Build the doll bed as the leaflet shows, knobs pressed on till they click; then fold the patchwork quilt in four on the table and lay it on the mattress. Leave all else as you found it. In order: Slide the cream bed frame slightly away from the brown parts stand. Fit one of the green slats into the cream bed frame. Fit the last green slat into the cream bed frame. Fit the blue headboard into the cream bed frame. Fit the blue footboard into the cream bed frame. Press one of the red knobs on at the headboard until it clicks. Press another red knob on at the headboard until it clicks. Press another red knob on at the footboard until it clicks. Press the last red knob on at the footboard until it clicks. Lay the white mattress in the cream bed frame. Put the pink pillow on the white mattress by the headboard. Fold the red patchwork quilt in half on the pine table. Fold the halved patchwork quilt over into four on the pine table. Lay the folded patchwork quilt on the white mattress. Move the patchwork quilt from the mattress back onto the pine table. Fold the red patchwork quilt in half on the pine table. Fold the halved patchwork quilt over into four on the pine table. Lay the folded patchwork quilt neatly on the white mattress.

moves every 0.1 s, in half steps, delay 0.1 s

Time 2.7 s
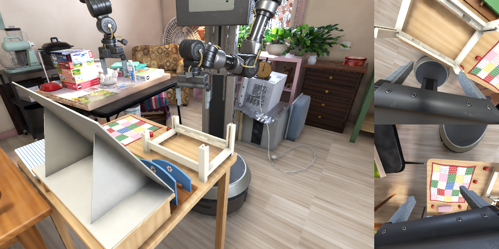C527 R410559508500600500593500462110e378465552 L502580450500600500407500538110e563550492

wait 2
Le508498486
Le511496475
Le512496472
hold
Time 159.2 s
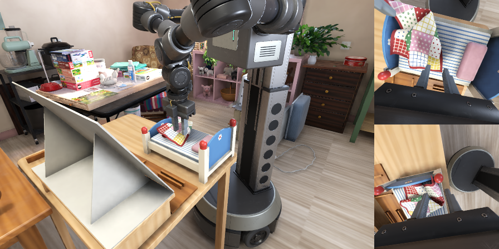C527 R488590458496600496563505578041e454497502 L490593419502599512577506437030e514494364

R502522499 L497522502499500498500
R502544499 L495544503495500496500
R502556499 L495550503
R499552498 L497542502e485524511
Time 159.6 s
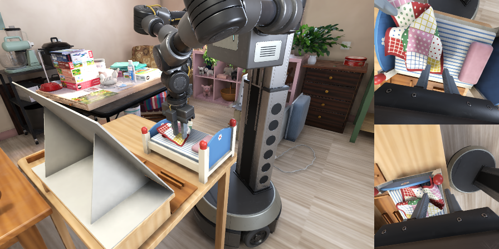C527 R488595458496600496563505578041e454500502 L489598419503599510577504437030e512497365

R503540501 L500530500
R503524501 L502518499500500500500
R501510502
hold
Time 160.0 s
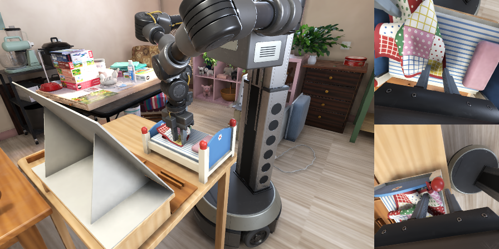C527 R489603458496600496563505578041e455507501 L489603419504599510577504437030e510501367

hold
hold
R501500497500500500460 L502504499500500500490
L499504498500500500490
R502500499 L499504498500500500490
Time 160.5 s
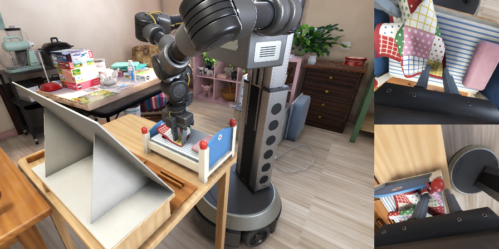C527 R489603458496600496563506578041e455507501 L489603419504599510577504437030e510501367

L500504500500500500490
L502504499500500500490
L502504499500500500494
L502504499500500500494
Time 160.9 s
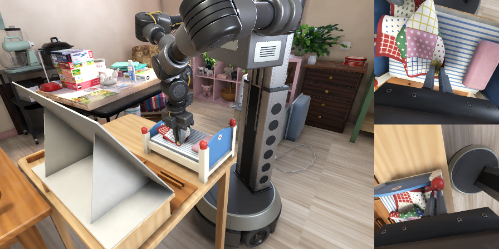C527 R489603458496600496563506578003e455507501 L489603419503599510577504437012e510501367

R500496500 L501498502
R500466500 L501468502
R502438499 L501440502
R502448499 L501448502
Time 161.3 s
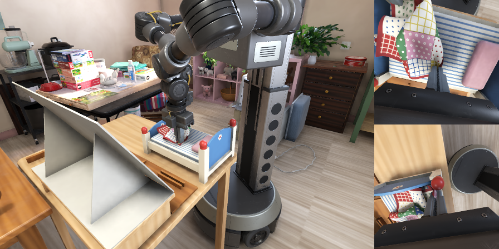C527 R489600458496600496563506578003e455505501 L489601419504599510577504437003e510499366

hold
L503498501
R499502498 L497500499
hold
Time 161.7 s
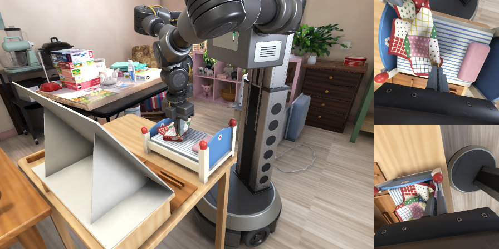C527 R489594458496600496563506578003e454501501 L489595419503599510577504437003e511495366

hold
R499476498 L508478498498488497500
R493454495e499454503 L513456495496476493500
R487434494e504424502 L517434493497468495500
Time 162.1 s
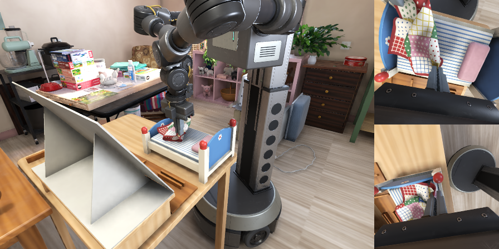C527 R489594458496600496563505578003e454500501 L489595419504599510578504437003e511494366

R487426494e504420507 L520426495498464497500
R483420494e500424516 L519420496499462498500
R480422493e499436519 L514422496500460500500
R474420495e501432522 L507420500500460500500
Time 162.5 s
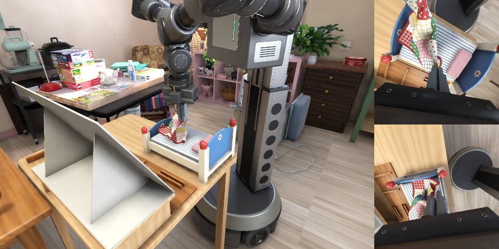C527 R486578456496600496563506578003e455484503 L493579418504599509592500460003e516483363

R474424495e510420522 L502422503500462500500
R470422497e511420526 L502418503500462500500
R465420500e506432534 L503416505500460500500
R460420503498500501500e502444536 L503416505500460500500
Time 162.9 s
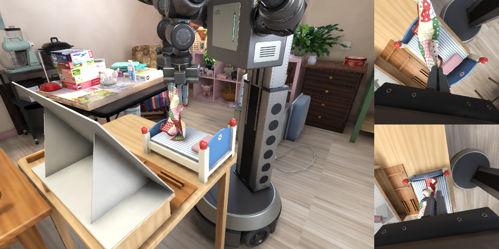C527 R481564455496600496563506578003e456469507 L494565418501600510599501484003e523472362

R454422504 L499418505500460500500
R449426504498500501500 L498422504499460503500
R447430508 L496428505499460503500e531448510
R444434512499500503500e519442536 L487432510500462504500e522450517
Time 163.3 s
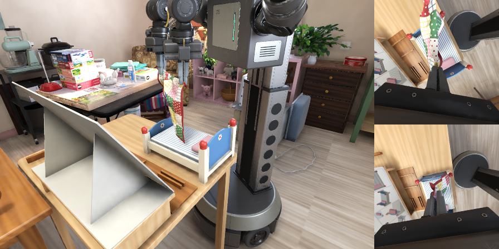C527 R471546455496600495563507578003e457458515 L494546419496599509599502516003e529460363

R437432516500500504500e523436535 L475432517500462504500e510452524
R429434521501500506500e519448533 L462434527500462507500e494456534
R423442527501502506500e511466531 L450440534500462507500e483458542
R409454530501502509500 L438454541500462507500e469464553
